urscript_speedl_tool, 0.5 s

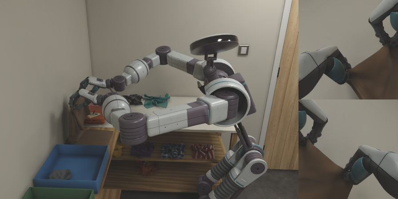R -444 688 1684, -79 61 5, -61 -78 -11, 2, tips 24 38 153, 30 60 154, 5 62 156. L -453 693 1490, -78 62 6, 61 78 -14, 0, tips 21 -41 153, 31 -61 154, 6 -60 154. Base. Camera 1815, 0 41 91, 100 0 0

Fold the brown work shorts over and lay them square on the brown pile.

speedl(in_tool([-0.003, 0.035, 0.064, -0.15, -0.03, 0.00]), a=5) # right
rq_move(254) # right
set_thumb([0.000, 0.000, 0.000]) # right
set_index([0.000, 0.000, 0.000]) # right
set_middle([0.000, 0.000, 0.000]) # right
speedl(in_tool([-0.009, -0.035, 0.065, 0.15, 0.00, 0.00]), a=5) # left
rq_move(255) # left
set_thumb([0.000, 0.000, 0.000]) # left
set_index([0.000, 0.000, 0.000]) # left
set_middle([0.000, 0.000, 0.000]) # left
set_base([0.000, 0.000, 0.000])
